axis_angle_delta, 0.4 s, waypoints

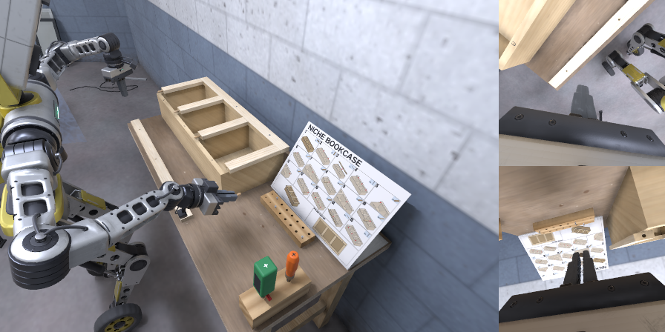R 495 -391 174, 87 4 -50, -4 100 0, 6. L 329 298 252, -1 0 -100, -82 -57 1, 0. Base. Camera 255 -919 810, 37 65 -66, 87 -49 1

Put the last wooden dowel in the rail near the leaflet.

right position: -0.9 9.8 -0.2; rotation: 0.68 -0.55 0.49 0.1; gripper: 0.0
left position: 0.0 0.0 0.0
base: 0.0 0.0 0.0
